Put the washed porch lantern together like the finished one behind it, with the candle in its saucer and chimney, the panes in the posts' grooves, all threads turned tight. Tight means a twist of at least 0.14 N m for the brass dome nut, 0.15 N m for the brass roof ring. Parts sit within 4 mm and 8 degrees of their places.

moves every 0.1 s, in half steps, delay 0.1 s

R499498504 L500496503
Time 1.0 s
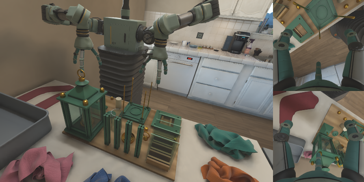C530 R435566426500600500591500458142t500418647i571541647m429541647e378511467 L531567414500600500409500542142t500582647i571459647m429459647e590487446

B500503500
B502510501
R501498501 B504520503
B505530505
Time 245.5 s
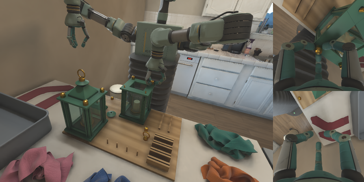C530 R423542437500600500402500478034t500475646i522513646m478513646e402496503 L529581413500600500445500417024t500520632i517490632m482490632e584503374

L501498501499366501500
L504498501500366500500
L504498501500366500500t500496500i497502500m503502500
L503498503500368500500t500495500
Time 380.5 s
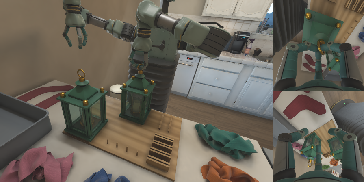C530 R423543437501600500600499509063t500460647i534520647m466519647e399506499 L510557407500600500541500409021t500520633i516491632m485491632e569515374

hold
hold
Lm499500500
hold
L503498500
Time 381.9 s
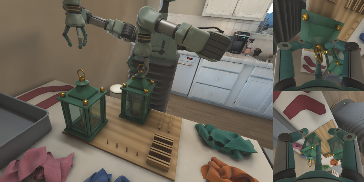C530 R423543437501600500600499509063t500460647i534520647m466519647e399506499 L510563405500600500541500409036t500526633i523487632m478487632e571518373

hold
L503498500499504501500t500497500i497501500m502501500
L503498500499506501500t500497499i497501499m503502499
L504498501500502500500t500497500i498501500m502501500
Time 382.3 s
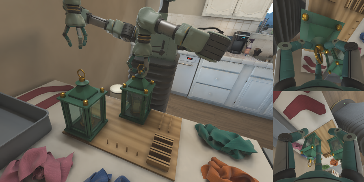C530 R423543437501600500600499509063t500460647i534520647m466519647e399506499 L510563405500600500540500408033t500524632i521488632m479488632e571518373

L503498503500490500500t500498499i498501499m502501499
L503498503500456500500t500499501i499500501m500500501
L501496501500422500500t500499499i498502499m503502499
L503496500500398500500t500501501i501500501m500500501
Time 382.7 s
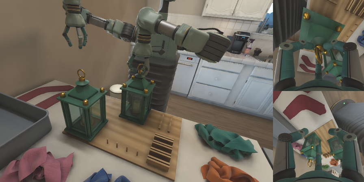C530 R423542437501600500600499509063t500460647i534520647m466519647e399506499 L510563405500600500553500415030t500523632i520488632m480488632e571519373

L503496500500390500500t500497500i497502500m503502500
L504498501500388500500t500496501i496502501m504502501
L503498503500396500500t500495500e489534500
L503498503500428500500t500501500i496502500m504502500
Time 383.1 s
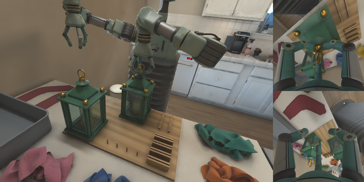C530 R423542437501600500600499509063t500460647i534520647m466519647e399506499 L510563405500600500597500475022t500519633i516491633m484490633e569525373

L503498503500472500500i495503500m500501500
L503498500500536500500t500498498i498501498m502502498
L504498501500590500500t500495498i495503496m506504496
L506496500499622501500i495503496
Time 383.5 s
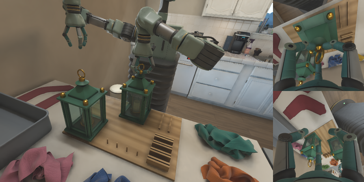C530 R423543437501600500600499509063t500460647i534520647m466519647e399506499 L510563405500600500594500466020t500520632i515491632m484492633e569525373

L504496501499632501500
L503496500500632500500t500496498i494504496m507503496
L501496501500634500500t500495497e510468501
L501496501500634500500t500494497i493505495m508504495
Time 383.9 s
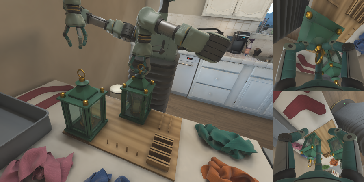C530 R423542437501600500600499509063t500460647i534520647m466519647e399506499 L510563405500600500548500412019t500519632i514491632m485491632e571519373

L501496501500634500500
L503496500500634500500
L504496501500634500500
L503496503500634500500
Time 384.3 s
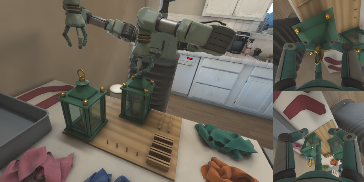C530 R423543437501600500600499509063t500460647i534520647m466519647e399506499 L510563405500600500457500410019t500518632i514492632m485491632e573511374

L503496503500632500500
L501496501500632500500e504478504
L503496500501634501500
L503496503501634501500
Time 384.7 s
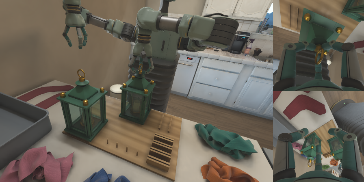C530 R423543437501600500600499509063t500460647i534520647m466519647e399506499 L510563405500600500404500471019t500518632i514492632m485491632e573506374

L503496503500634500500
L503498503500634500500
L501496501500634500500
L503496503500634500500
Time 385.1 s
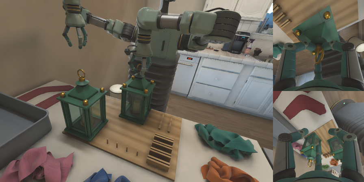C530 R423543437501600500600499509063t500460647i534520647m466519647e399506499 L510563405500600500409500542019t500518632i514492632m485491632e574503375

L504496501500634500500
L504496501500634500500
L504496501500634500500
L501496501500634500500
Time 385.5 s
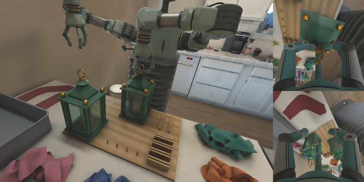C530 R423543437501600500600499509063t500460647i534520647m466519647e399506499 L510563405500600500471500596019t500518632i514492632m485491632e574498377

L503496503500634500500t500495496i493504496m508503495
L503496503500634500500e501494501
L503496503500634500500
L504496501501634499500
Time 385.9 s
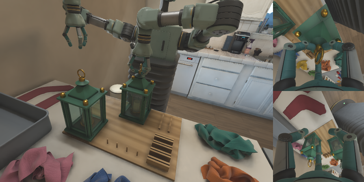C530 R423542437501600500600499509063t500460647i534520647m466519647e399506499 L510563405500600499552501586019t500518632i514491632m486491632e575495378

L503496500501626499500
L501496501500586500500
L501496501500542500500
L504496501500512500500t500496498i495504497m507503496
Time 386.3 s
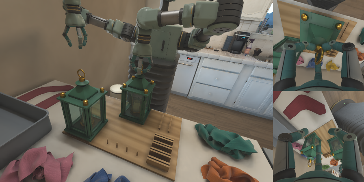C530 R423543437501600500600499509063t500460647i534520647m466519647e399506499 L510563405500600500594500533019t500518632i514491632m486491632e575494378

L504496501
Li496503498m505503497
hold
hold
hold
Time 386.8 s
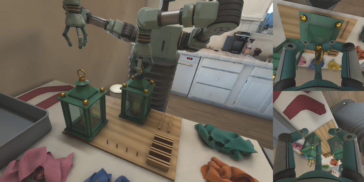C530 R423543437501600500600499509063t500460647i534520647m466519647e399506499 L510563405500600500595500532019t500519632i515491633m486491632e575494379

L504496501
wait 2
L504496501500504500500t500498499i497501499m503501499
L504496501500508500500t500501500i499500500m501500500
L504498501500504500500t500502500i501499500m499499500
L504498501500488500500t500503500i502499500m498499500
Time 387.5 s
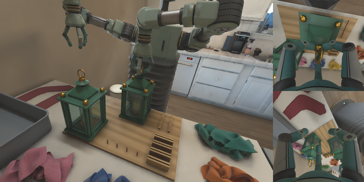C530 R423543437501600500600499509063t500460647i534520647m466519647e399506499 L510563405500600500596500530022t500520632i516490633m485490633e575493379

L504498501500448500500t500504499i503499499m497498499
L504498501499408501500t500502499
L503498503499380501500t500501500i502499500
L501498501499370501500i502499500m498499500
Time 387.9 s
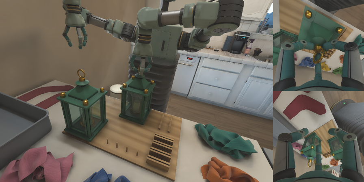C530 R423542437501600500600499509063t500460647i534520647m466519647e399506499 L511563405500600500578500562027t500523632i518489633m483488632e575494378

L501498501500368500500m498500500
L503498503500368500500
L503498503500368500500
L503498503499366501500
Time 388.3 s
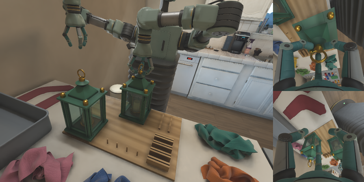C530 R423543437501600500600499509063t500460647i534520647m466519647e399506499 L511563405500600500497500600030t500523632i520488633m481488633e575497377

L503498500500366500500e498528490
L504498501500368500500
L503498500500368500500
L503498503499368501500
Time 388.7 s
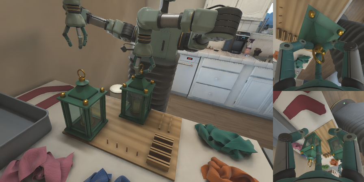C530 R423542437501600500600499509063t500460647i534520647m466519647e399506499 L511563405500600500431500573030t500523632i520488633m480488633e574500376

L503498503499368501500
L503498503499368501500
L503498503500366500500
L501498501500366500500
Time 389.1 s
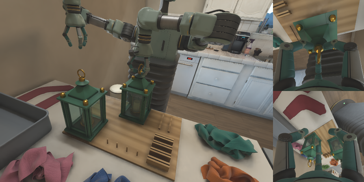C530 R423543437501600500600499509063t500460647i534520647m466519647e399506499 L511563405500600500400500499030t500523632i520488633m480488633e574504375

L501498501500368500500
L503498500500368500500
L504496501500368500500e495534493
L503498503500368500500
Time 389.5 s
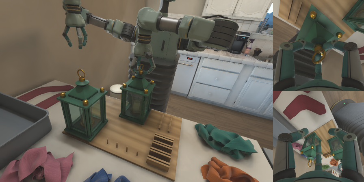C530 R423543437501600500600499509063t500460647i534520647m466519647e399506499 L511563405500600500442500419030t500523632i520488633m480488633e573510374

L503498503500368500500
L503498503500368500500
L503498503500368500500
L503498503500368500500
